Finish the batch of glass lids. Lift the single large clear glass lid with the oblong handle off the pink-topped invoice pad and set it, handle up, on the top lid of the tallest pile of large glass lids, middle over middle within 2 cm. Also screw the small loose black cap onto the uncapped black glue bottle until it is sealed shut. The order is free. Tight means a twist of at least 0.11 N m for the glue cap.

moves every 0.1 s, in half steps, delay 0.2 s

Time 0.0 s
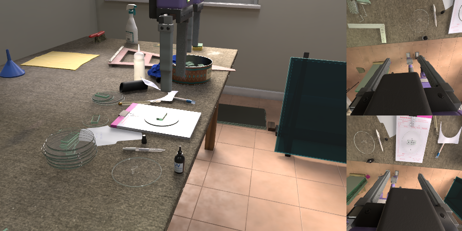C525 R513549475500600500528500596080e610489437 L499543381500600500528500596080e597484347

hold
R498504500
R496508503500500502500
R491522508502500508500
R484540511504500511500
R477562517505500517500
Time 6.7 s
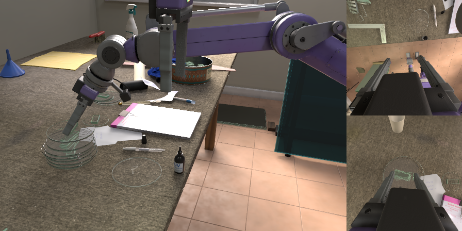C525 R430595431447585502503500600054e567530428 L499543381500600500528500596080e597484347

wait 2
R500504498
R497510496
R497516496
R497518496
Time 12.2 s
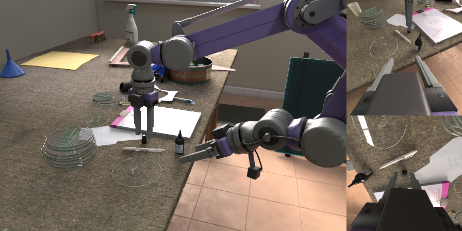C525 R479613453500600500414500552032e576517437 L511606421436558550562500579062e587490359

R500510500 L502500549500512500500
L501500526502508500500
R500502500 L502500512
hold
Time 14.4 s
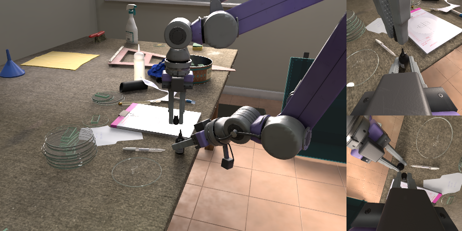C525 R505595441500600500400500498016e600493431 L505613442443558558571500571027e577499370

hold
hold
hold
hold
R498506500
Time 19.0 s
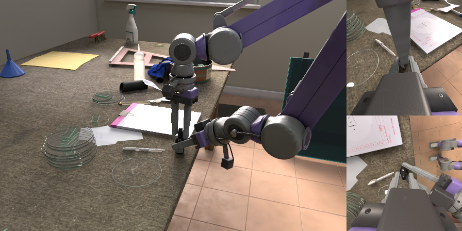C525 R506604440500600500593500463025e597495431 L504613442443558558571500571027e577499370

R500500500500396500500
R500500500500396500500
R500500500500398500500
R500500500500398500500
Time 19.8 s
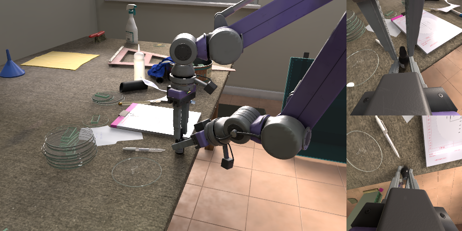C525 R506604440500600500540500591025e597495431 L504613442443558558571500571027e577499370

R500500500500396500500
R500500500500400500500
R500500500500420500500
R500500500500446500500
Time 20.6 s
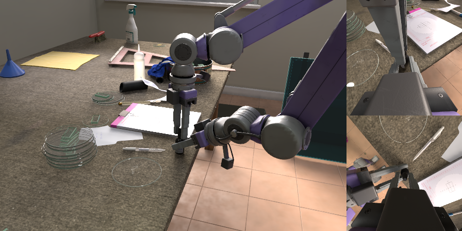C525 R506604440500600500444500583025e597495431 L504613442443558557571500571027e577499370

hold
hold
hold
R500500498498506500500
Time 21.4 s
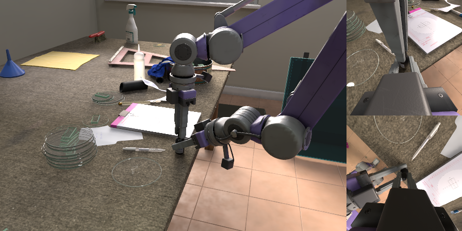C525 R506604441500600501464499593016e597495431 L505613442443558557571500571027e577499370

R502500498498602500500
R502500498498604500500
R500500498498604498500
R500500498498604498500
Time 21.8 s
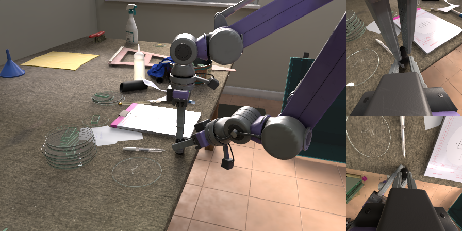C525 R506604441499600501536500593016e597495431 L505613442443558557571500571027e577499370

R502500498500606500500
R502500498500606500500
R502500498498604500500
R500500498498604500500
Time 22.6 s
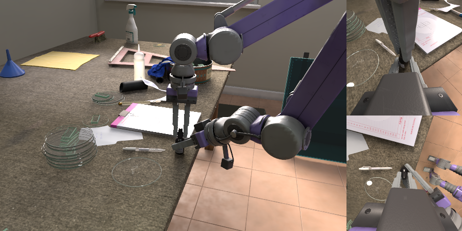C525 R506604440500600500595500468016e597495431 L505613442443558558571500571027e577499370

R500500502500580498500
R500500502500558498500
R502500500500532500500
hold
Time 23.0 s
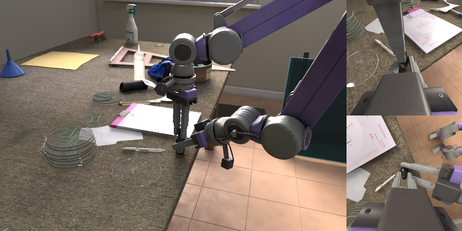C525 R506604440500600500560500420017e597495431 L505613442443558558571500570027e577499370

hold
hold
R500500500500500498520 L498500500500498500527
hold
hold
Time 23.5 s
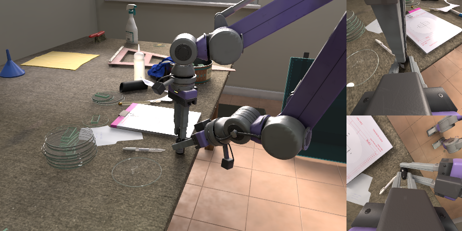C525 R506604440499600500557500418016e597495431 L505613442443558558571500570027e577499370

hold
hold
hold
R500496500 L502498498
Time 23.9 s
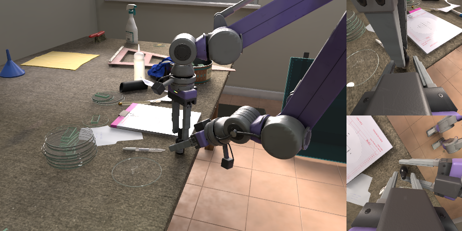C525 R506604440500600500557500418036e597495431 L504613442442558557571500571054e577499370

R500488500 L507494493
R500468500 L519482482
R502442500 L534466467
R502426500500500500540 L544456456500500500524
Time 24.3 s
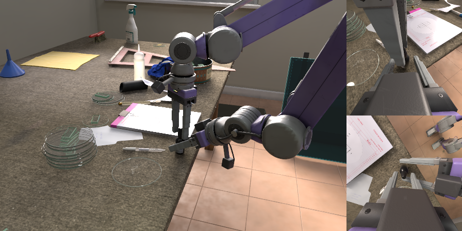C525 R506602440500600500557500418036e598494431 L505612441442558557571500571054e579497368

R502420500 L546454454
R500434500500500500540 L537462462500500500526
R500460500500500500540 L524476475
R498482500500500500529 L510490490
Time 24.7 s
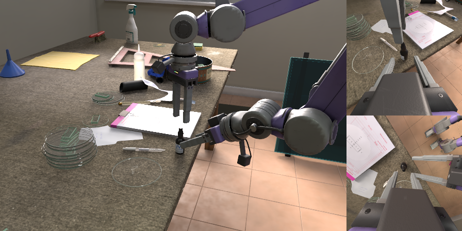C525 R506586440500600500557500418044e604491431 L515603432442558557570500571069e589488359

L502496498
hold
hold
hold
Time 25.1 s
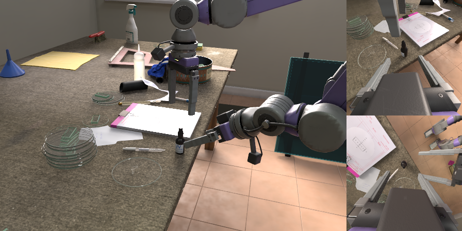C525 R506583440500600500557500418080e605491430 L517601430442558557570500571080e592487357

hold
R500500500
hold
hold
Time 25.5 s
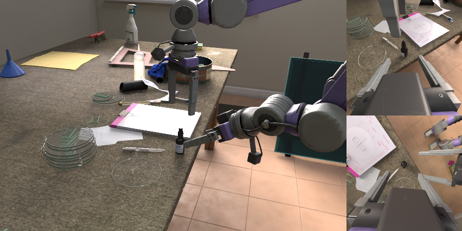C525 R506583440500600500557500418080e605491430 L517601430442558557570500571080e592487357

hold
hold
hold
hold
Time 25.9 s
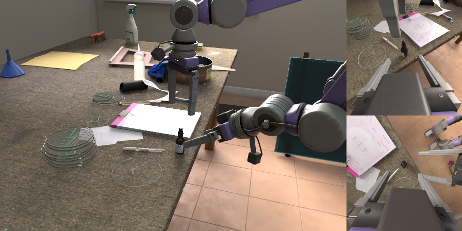C525 R506583440500600500557500418080e605491430 L517601430442558557570500571080e592487357

done
